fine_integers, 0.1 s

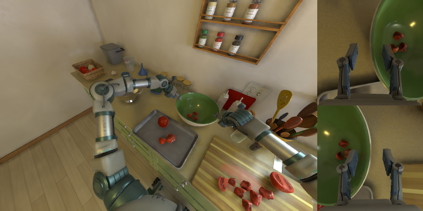R 636 27 139, 54 26 -80, -1 -95 -31, 48. L 634 332 131, 53 -27 -81, 0 -95 32, 47. Base. Head 41 47. Camera 109 55 668, 51 45 -73, 66 -75 0
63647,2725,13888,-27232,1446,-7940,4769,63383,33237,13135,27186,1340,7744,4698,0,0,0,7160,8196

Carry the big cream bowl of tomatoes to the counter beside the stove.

65445,3715,10892,-27220,1406,-7933,4533,65162,32319,10206,27198,1309,7834,4498,0,-7,1,7160,8196
